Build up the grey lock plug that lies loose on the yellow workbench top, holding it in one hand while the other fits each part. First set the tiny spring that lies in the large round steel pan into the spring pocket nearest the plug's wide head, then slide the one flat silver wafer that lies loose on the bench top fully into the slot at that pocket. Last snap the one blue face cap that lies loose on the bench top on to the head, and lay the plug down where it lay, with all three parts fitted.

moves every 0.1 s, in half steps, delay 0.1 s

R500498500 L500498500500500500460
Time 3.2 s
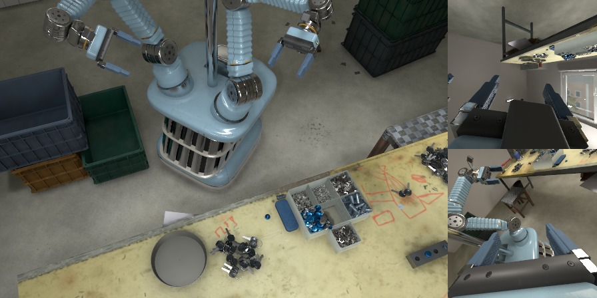C558 R431712462587548491471536412094e402701542 L547711451451542423578481440094e514710541

R504500498 L500500496500502498460
R508502494500502502460 L499504490500506494460
R517506483498506502460 L497510478499516488468
R524510472496510504460 L494516466499524482500
R534514460496512504460 L493520456500530476500
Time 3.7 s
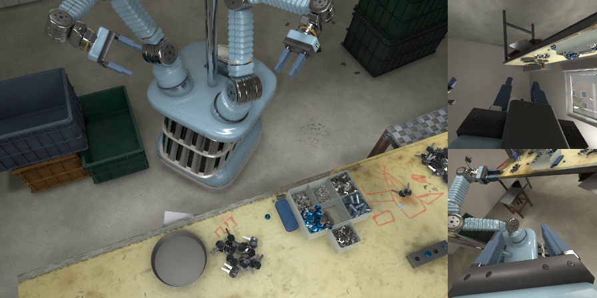C558 R433713460587549489468536412070e402701542 L546713448449544426573477435038e516709540

R541518451496514506461 L495524452500530474500
R545522445496516506500 L493524452500532474500
R547524445494518506500 L493524452498532474500
R546524443494520506500 L493524452500532474500
R546524443494520506500 L495524450500532472500
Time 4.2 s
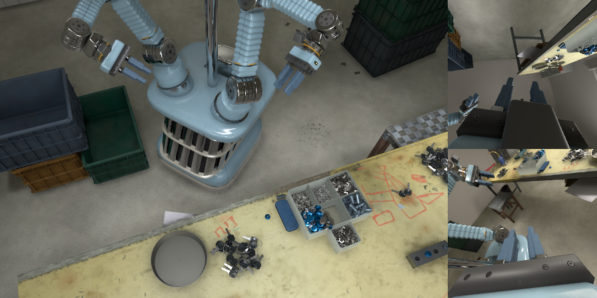C558 R443718448582552477456531416024e403701540 L544719437442556441547464420038e528704532

R546524443494518506500 L495524450500534472500
R545524443494518506500 L495524452498534474500
R545524443494518506500 L495524452498532474500
R545522445494518506500 L495524452498530474500
R545522445494518506500 L495524452498532472500
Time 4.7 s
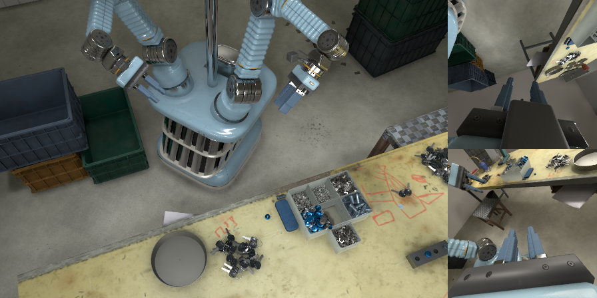C558 R454725433575555463443525422024e404701535 L543725424442569457514457411038e538700519

R546522443494520506500 L497524452500532474500
R546524443494520506500 L497524452500532474500
R545524445494518506500 L497524452498532474500
R543522445494518506500 L497522454498532472500
R543522445494518506500 L497522452498532472500
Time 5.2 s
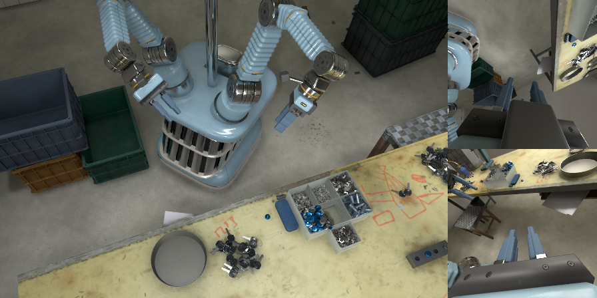C558 R465731419565557450431519431024e407701527 L542732412449581472480457412038e544698504

R545522445494518506500 L499522452500532472500
R545522445494520506500 L497522452500534474500
R545522445494520506500 L499522452500532474500
R545522445494518506500 L499522452498532474500
R543522445494518506500 L499522450498532472500
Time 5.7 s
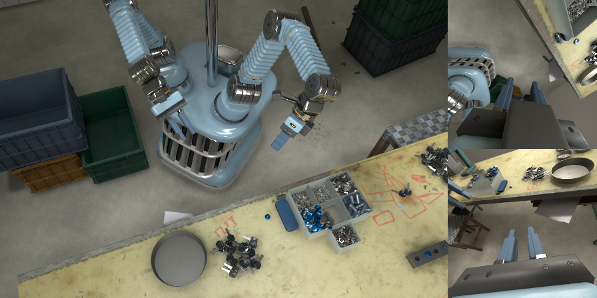C558 R476737406554559439420512441024e415702517 L542738400463592485448466422038e546699488

R541522445494518506500e568504464 L499522450498532472500
R543522445494518506500e582504467 L499520450498532472500
R543522445494518506500e592508470 L499520450498532474500
R543520447494520506500e598512472 L499520450498534474500
R543522447494520506500e601518474 L499522450500532474500
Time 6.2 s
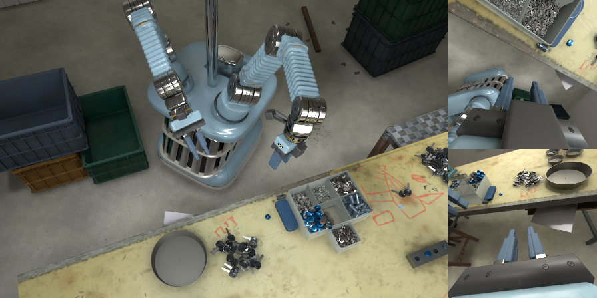C558 R486744392541559430412506453024e431703508 L542744387481598491422480440038e546701472

R539518451494518506500e597524474 L499520450498532474500
R535516458494514506500e587526476 L501518450498530474500
R526510468496510504500e567524484 L499514458499526478500
R517506479496508502500 L498508472499518484500
R507502490 L499504486499512490500
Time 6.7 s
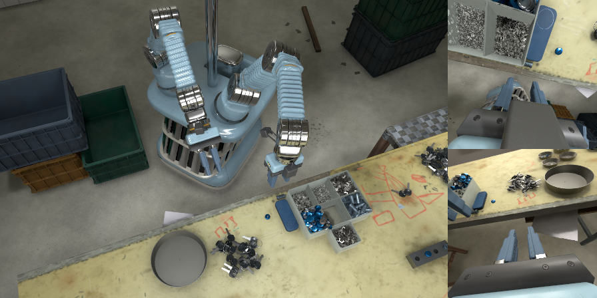C558 R495748381530558424407501463024e452708503 L542749376499600494408497462038e544705459

hold
hold
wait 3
R498494504 L500494504
hold
hold
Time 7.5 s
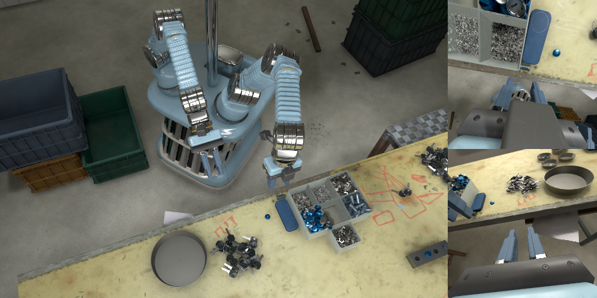C558 R495749380529557423406500465024e455709502 L542750374502600494406500465038e543706457

hold
L500500500500500500497
L502506498
L504514494
L505522492
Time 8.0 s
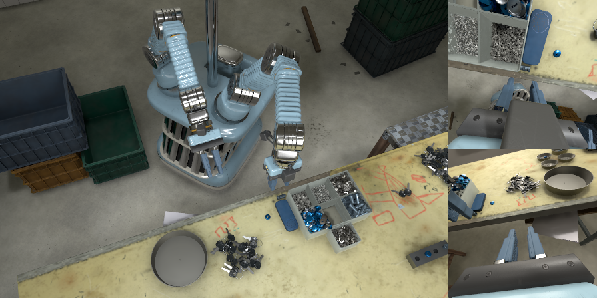C558 R495749380529557423406500465024e455709502 L542751374502600494406500465035e543706457

L505524490
L505524490
L505516490498498500500
L503510492
L504502494
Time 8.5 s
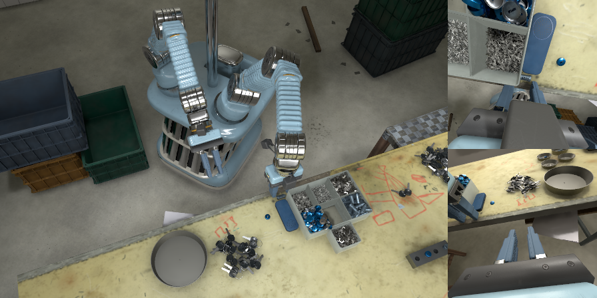C558 R495749380529557423406500465024e455709502 L543757371502600493407500464035e544707455

L502500496
hold
hold
hold
L498496502500500498497
hold
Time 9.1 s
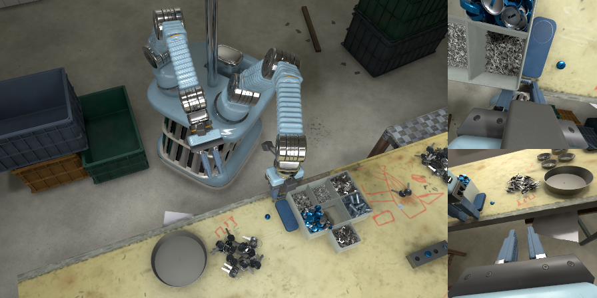C558 R495748380529557423406500465024e455709502 L544757370502600493407500464035e544707454

L498496502500500500497
L500496502
L500496502500500500497
hold
L500496502500500500497
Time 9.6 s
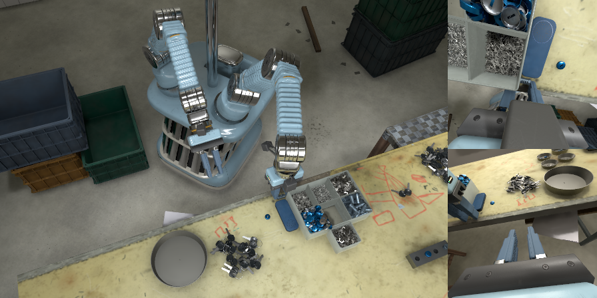C558 R495749380529557423406500465024e455709502 L544757370503600493407500464028e544708454

hold
L500496502500500500497
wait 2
L496496504
R500496500 L494492504
R500498498e514508497 L484490503
R502500496e518508495 L476486500
R502502496e516508495 L460488495
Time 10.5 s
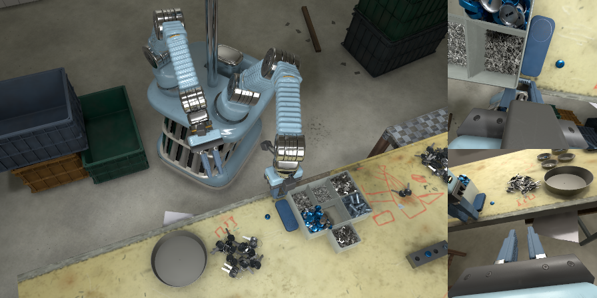C558 R495749380529557423406500465024e455709502 L543757370503600494407500464027e543708454

R502500496 L449490489500498500500
R502502496 L445494485500492500500
R504502496 L451496485498482500500
R502502496e514510493 L459496489498472500500
R502502496e518510495 L467496490500464500500
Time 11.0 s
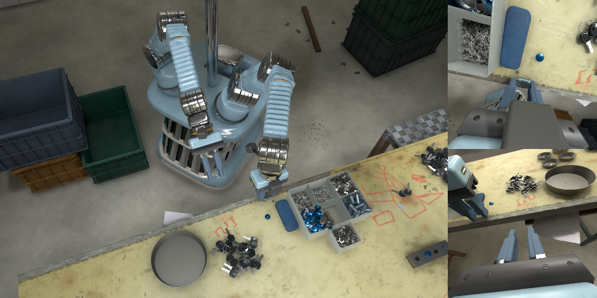C558 R496750378529557423406500465024e458711501 L532755367503600494409500459027e540709450

R502502496 L471496492500462500500
R502502496 L471496492500460500500
R500502496 L472496494498460500500
R502502496e514510493 L472496494500460500500
R500502496 L474498494500460500500
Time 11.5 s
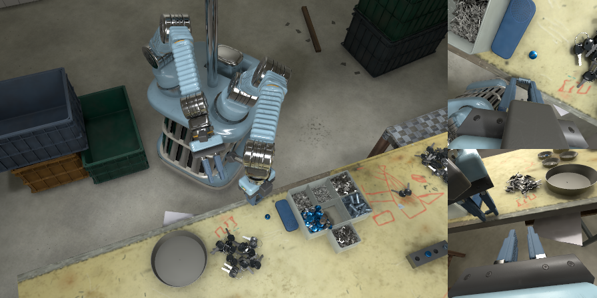C558 R497751377529557423406500465024e460712500 L524755365505600495426500433027e536711446

R504500496 L471498492500460500500
R502500496 L473496492498460500500
R502502496 L471496492498460500500
R502502496 L471496492500458500500
R502502496 L469496492500458502500
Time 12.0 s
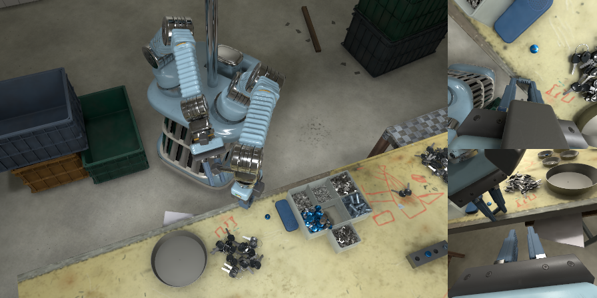C558 R497752375529557423406500465024e462714499 L518756362507600496453500412027e531713441

R502502496 L472498494500460500500
R502502496 L472498494498460500500
R502502496 L472498494500460500500
R502502496 L471496492500460500500
R502502496 L471496492500460500500
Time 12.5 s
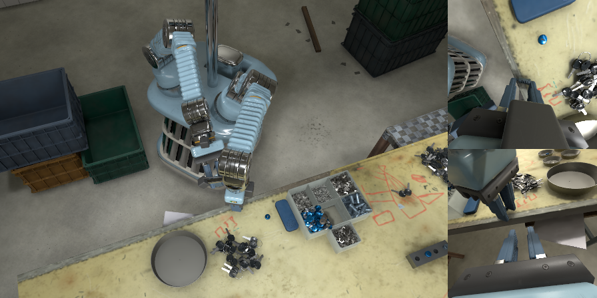C558 R498754374529557423406500465024e462715497 L511756360507600499485500401027e525716437

R502500496 L469496492500460500500
R500500498 L472496494498458500500
L472498494498460500500
R500498502 L474498496500464500500
L476500496500470500500
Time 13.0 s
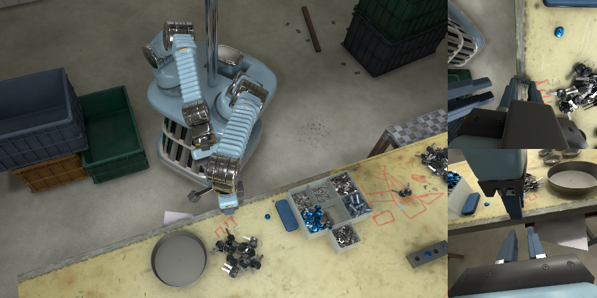C558 R498755372529557423406500465024e463716496 L504756358507600501519499402027e519720432

L482502499500478500500
L490502505500488500500
hold
hold
hold
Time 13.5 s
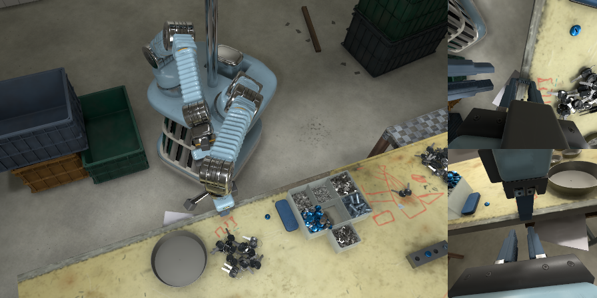C558 R498755372529557423406500465024e463716496 L500757357507600502535500406027e516723430

hold
hold
hold
L500498502
L500500502
hold
hold
L500498502
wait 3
L498498504500500500510
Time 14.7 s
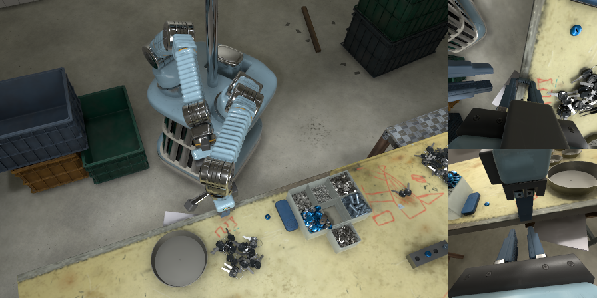C558 R498755372529557423406500465024e463716496 L501757357507600502535500406027e516723430

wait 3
L500496502
hold
L500496502
hold
hold
L500492502
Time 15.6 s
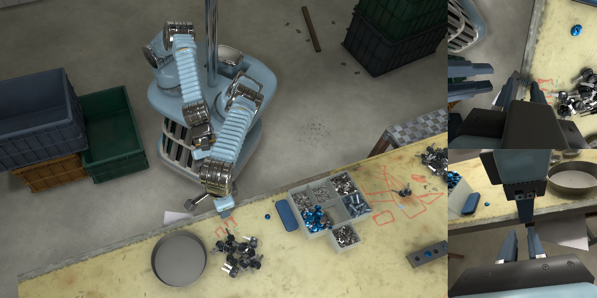C558 R498755372529557423406500465024e463716496 L501757357507600502535500406037e516723430

L500486504
L502476504
L506468506498502498500
L512468505498510496500
L519472509498520494500
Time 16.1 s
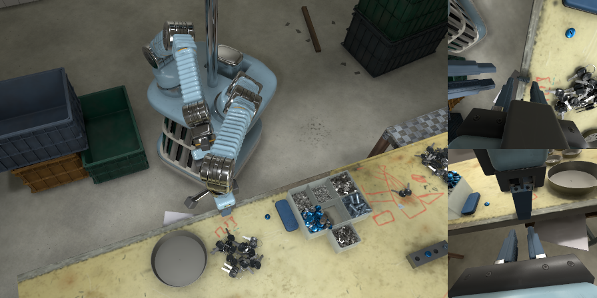C558 R498755372529557423406500465024e463716496 L501753358507600502534499406037e515724429

L523476511497528490500
L529480512495534488500
L529482510495536486500
L531482510495538486500
L529482510495538486500
